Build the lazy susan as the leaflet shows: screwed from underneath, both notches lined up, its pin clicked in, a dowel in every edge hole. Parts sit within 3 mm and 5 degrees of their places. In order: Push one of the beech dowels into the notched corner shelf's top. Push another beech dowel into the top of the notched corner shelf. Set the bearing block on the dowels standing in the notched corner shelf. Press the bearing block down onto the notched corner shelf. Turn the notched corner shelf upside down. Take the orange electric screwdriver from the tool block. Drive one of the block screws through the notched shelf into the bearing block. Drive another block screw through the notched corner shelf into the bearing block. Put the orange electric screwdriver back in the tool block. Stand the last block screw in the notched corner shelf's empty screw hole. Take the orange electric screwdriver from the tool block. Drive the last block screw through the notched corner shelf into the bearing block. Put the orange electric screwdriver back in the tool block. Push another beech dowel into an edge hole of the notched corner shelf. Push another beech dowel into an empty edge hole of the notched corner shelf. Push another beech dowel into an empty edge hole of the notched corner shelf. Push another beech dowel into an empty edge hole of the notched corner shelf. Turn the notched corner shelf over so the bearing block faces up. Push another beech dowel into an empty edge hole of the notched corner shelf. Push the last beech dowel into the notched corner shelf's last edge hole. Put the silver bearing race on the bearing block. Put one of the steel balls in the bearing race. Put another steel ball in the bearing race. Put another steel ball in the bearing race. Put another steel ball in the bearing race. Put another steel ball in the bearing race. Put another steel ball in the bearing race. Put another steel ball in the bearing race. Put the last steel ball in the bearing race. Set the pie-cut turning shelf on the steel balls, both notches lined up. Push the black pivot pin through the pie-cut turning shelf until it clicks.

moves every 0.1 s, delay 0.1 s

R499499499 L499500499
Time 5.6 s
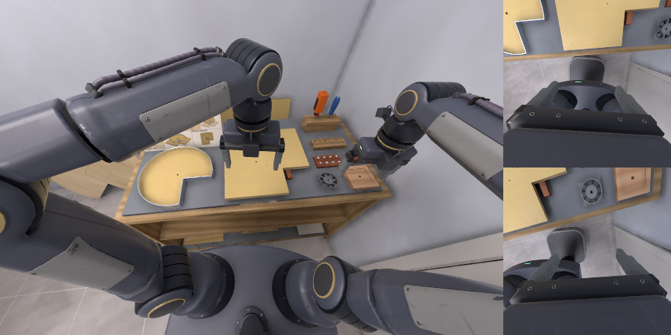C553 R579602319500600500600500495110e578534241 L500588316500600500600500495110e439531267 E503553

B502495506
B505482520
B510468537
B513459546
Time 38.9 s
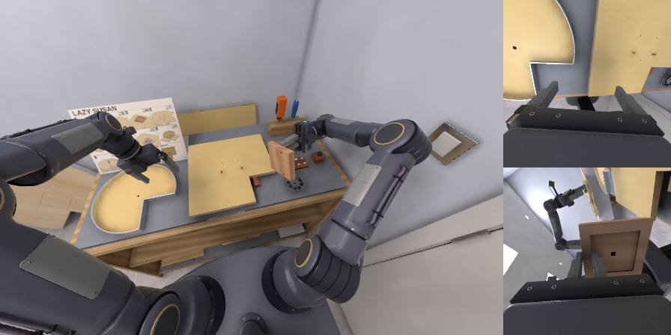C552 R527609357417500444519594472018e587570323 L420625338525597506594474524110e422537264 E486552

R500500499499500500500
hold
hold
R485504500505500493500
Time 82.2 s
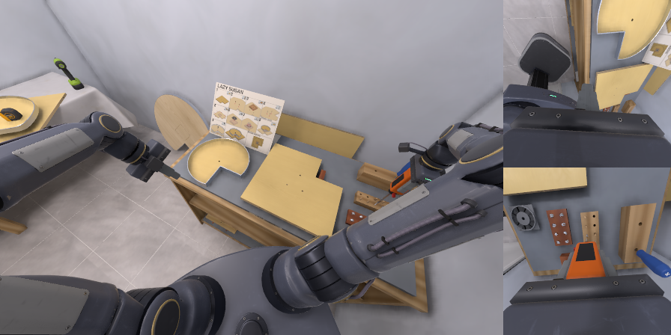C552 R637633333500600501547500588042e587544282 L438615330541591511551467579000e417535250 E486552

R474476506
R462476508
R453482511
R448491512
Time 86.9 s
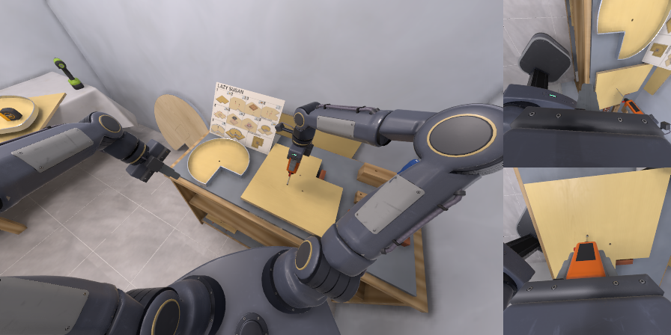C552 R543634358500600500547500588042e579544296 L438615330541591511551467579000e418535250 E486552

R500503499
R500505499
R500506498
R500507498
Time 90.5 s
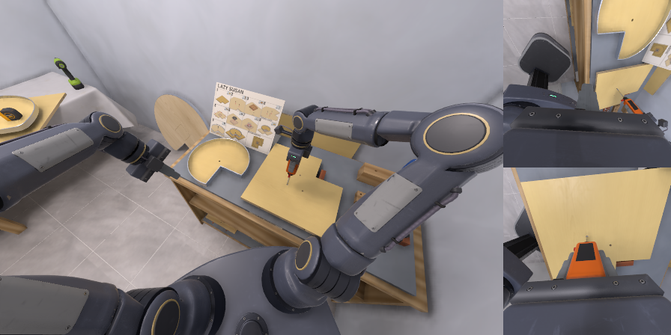C552 R543637358501600500546500589042e579545298 L438615330541591511551467579000e418535250 E486552

hold
R501507498
hold
R500507498
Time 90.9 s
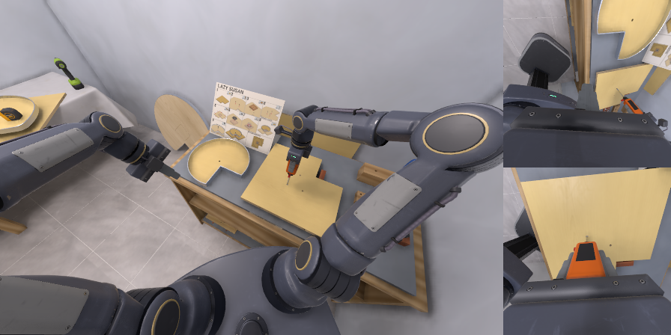C552 R543637358500600500546500589042e579545298 L438615330541591511551467579000e418535250 E486552

R500508498
hold
hold
hold
hold
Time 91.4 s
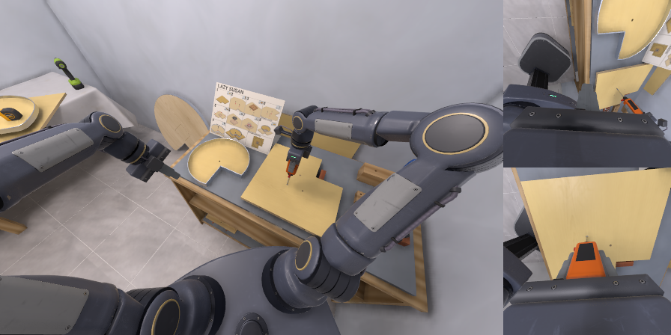C552 R543637358501600500546500589042e579545298 L438615330541591511551467579000e418535250 E486552

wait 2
R501500498
R502492498
R506483497
R514477494
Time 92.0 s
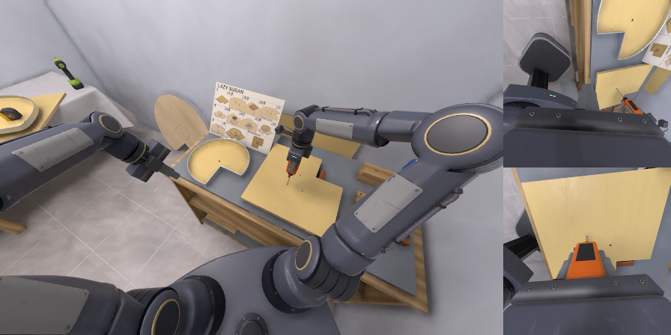C552 R543636358500600500547500588042e579544297 L438615330541591511551467579000e418535250 E486552

R530476490
R546478486
R558486483
R563495481
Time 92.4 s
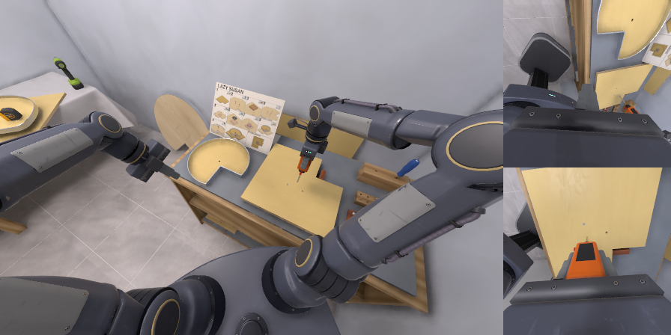C552 R555627354500600500547500588042e578540285 L438615330541591511551467579000e418535250 E486552

R565499481
R565499481
R564499481
R566499480
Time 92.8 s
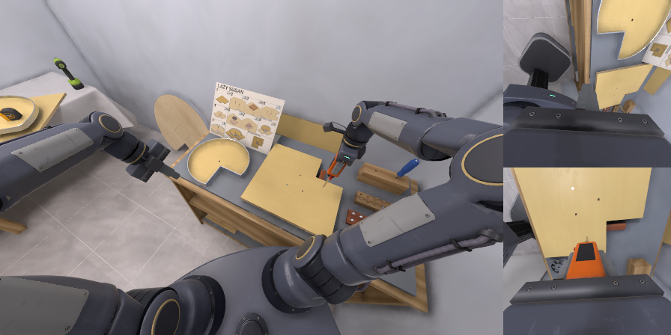C552 R583626347499600500547501588042e574536275 L438615330541591511551467579000e418535250 E486552

R565499481
R566499481
R565499481
R563500481
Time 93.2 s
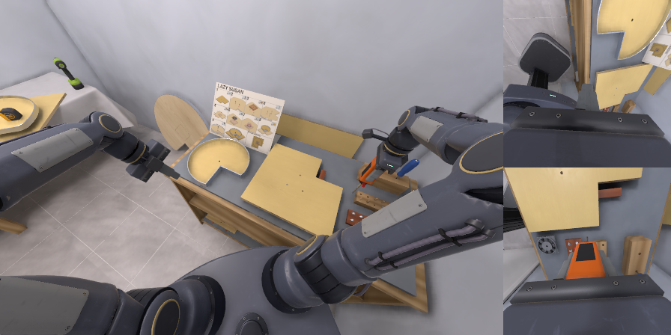C552 R611626339499600500547501588042e576537276 L438615330541591511551467579000e418535250 E486552

R559508482
R553516484e527516509
R540519488
R526516491
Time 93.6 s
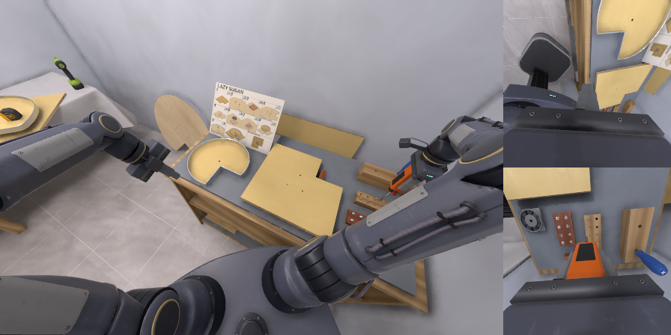C552 R637630332499600499547501588042e586543281 L438615330541591511551467579000e418535250 E486552

R511509496
hold
R498498499
R499498499
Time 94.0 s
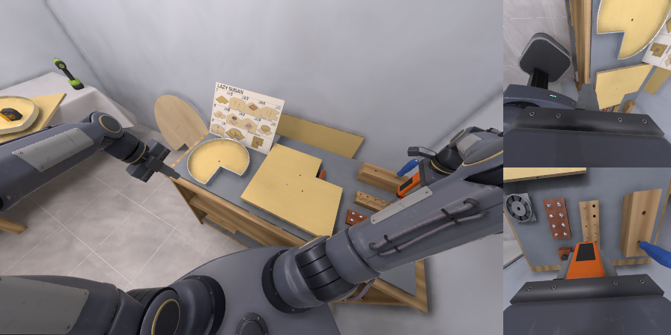C552 R644635330500600499547501588042e590546282 L438615330541591511551467579000e417535250 E486552

hold
hold
R498498499
hold
R498497499
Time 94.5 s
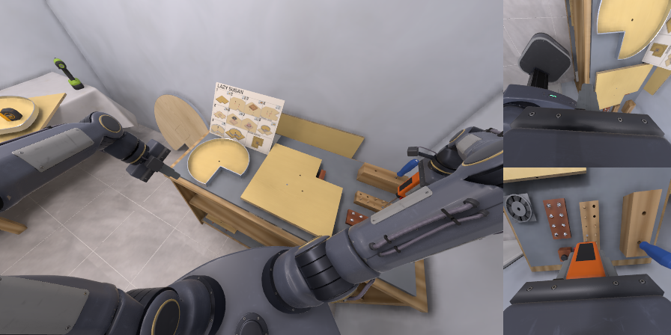C552 R644635330500600499547500588042e590546282 L438615330541591511551467579000e417535250 E486552

hold
hold
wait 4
R500502498
R500506498501499500500
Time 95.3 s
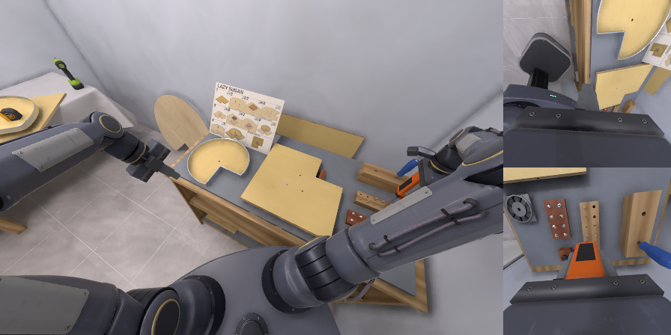C552 R644635330500600500547500588042e590546282 L438615330541591511551467579000e417535250 E486552

R500506498
R499505498
R499504498
R499504498
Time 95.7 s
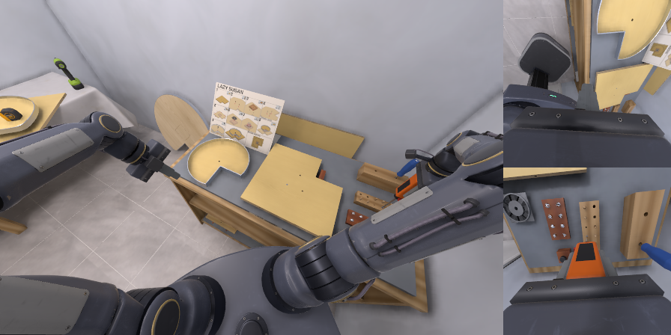C552 R644638330500600500546500589042e591546282 L438615330541591511551467579000e417535250 E486552

hold
hold
hold
hold
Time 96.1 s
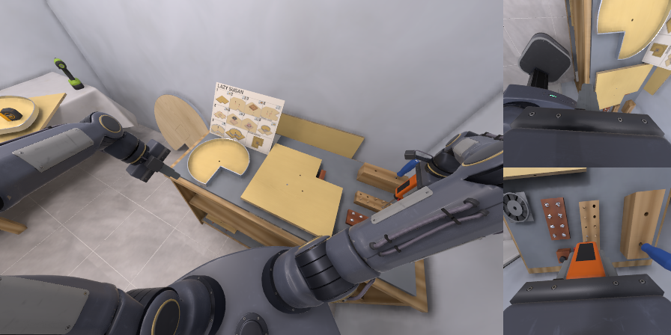C552 R644638330500600501546499589042e591546283 L438615330541591511551467579000e418535250 E486552

hold
hold
hold
hold
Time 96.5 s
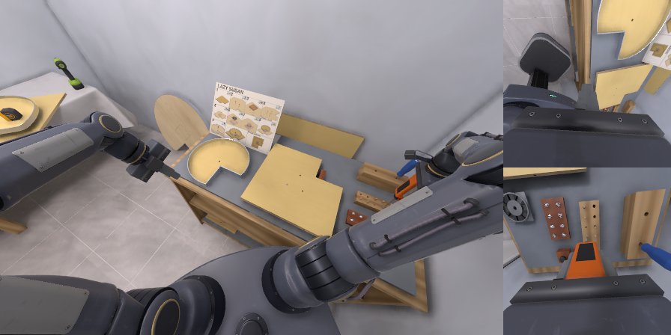C552 R644638330500600501546499589042e591546283 L438615330541591511551467579000e418535250 E486552

hold
hold
hold
R499496499
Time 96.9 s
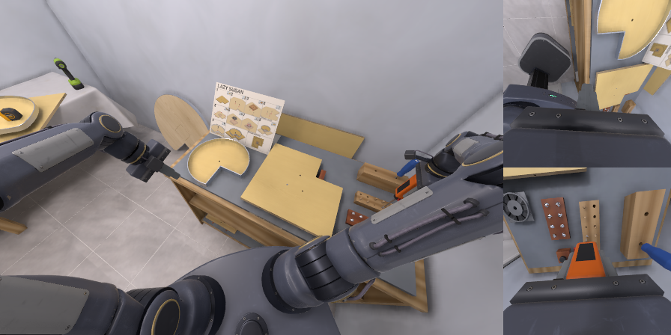C552 R644638330500600500546499589042e591546283 L438615330541591511551467579000e418535250 E486552

R499490499
R500484499
R498481499
R493480500
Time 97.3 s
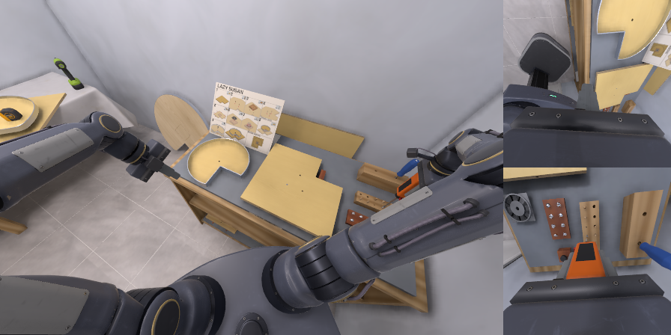C552 R644635330500600500546500589042e590546282 L438615330541591511551467579000e417535250 E486552

R486478502
R473475505
R462476507
R454484508
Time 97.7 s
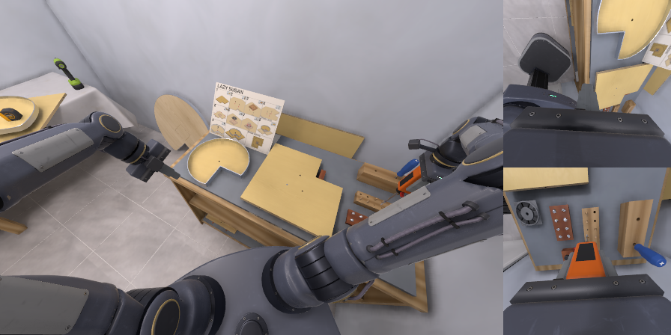C552 R638627331500600500546500589042e584542280 L438615330541591511552467579000e417535250 E486552

R448492510
R447497511
R447498511
R447498511
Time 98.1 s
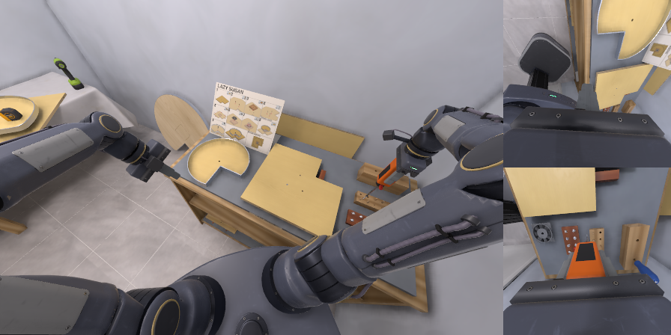C552 R617623336500600500546500589042e575537275 L438615330541591511551467579000e418535250 E486552

R447498511
R447498510
R446498510
R448498510
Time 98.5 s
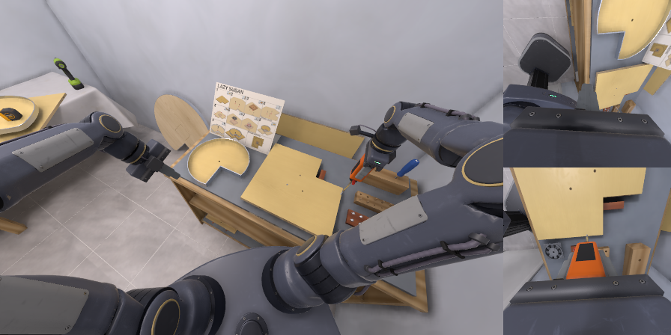C552 R594623341500600500546500589042e571535272 L438615330541591511551467579000e418535250 E486552

R449499511
R449502511
R451504510
R461506508
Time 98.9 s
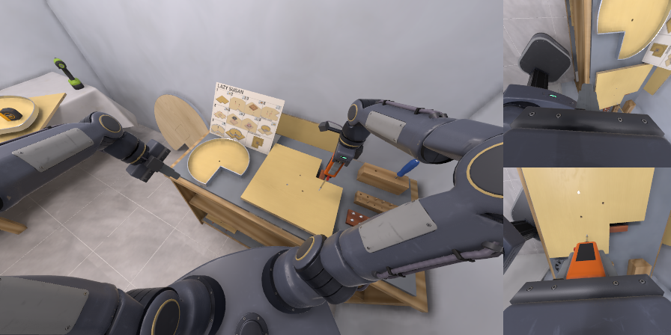C552 R572623346500600500546500589042e572535273 L438615330541591511551467579000e418535250 E486552

R472507505
R485505502
hold
hold
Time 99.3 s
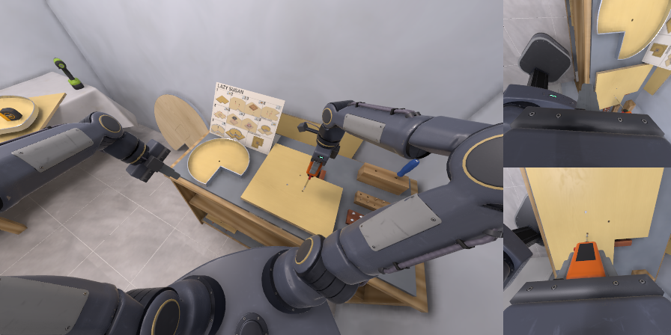C552 R559626349500600500546500589042e575537278 L438615330541591511551467579000e418535250 E486552

hold
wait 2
R501498499
hold
R501499499
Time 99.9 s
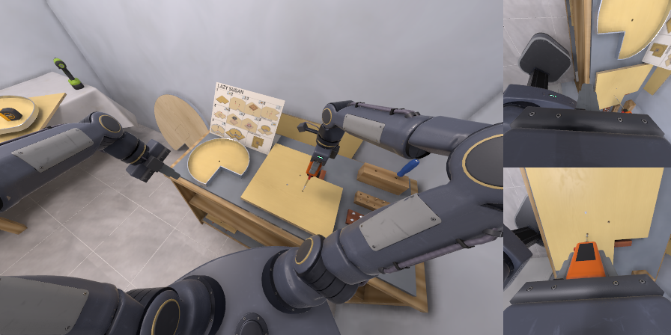C552 R559626349500600500546500589042e575537278 L438615330541591511551467579000e418535250 E486552

hold
hold
R500498499
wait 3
R512498496
R527498493
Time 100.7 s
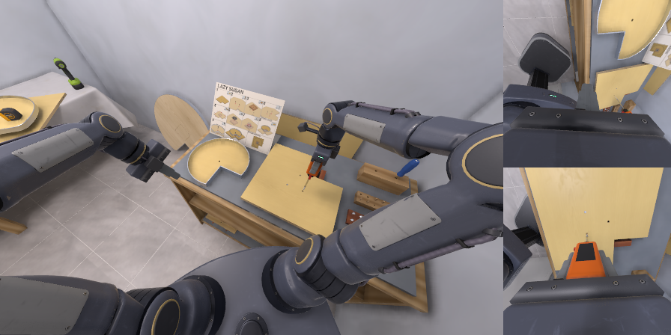C552 R560626349500600500546500589042e575537278 L438615330541591511551467579000e418535250 E486552

R542498489
R551498487
R558498486
R560498485
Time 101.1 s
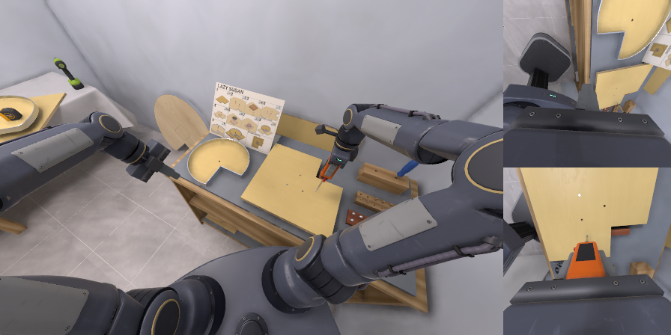C552 R576626345500600500546500589042e573535274 L438615330541591511551467579000e418535250 E486552

R560498485
R560498485
R559498485
R560498485
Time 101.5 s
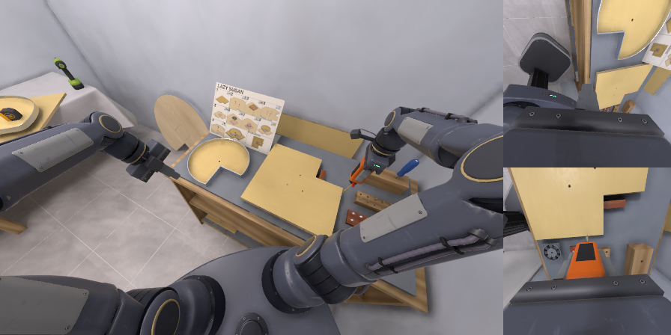C552 R602626339500600500546500589042e573536274 L438615330541591511551467579000e418535250 E486552

R560498485e519509509
R560499485
R554507486
R545515489
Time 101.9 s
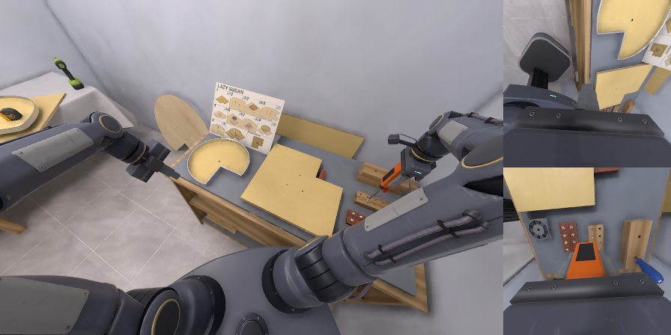C552 R628626333499600500546500589042e581539278 L438615330541591511551467579000e418535250 E486552

R533519492
R520516495
R509508497
R501504497
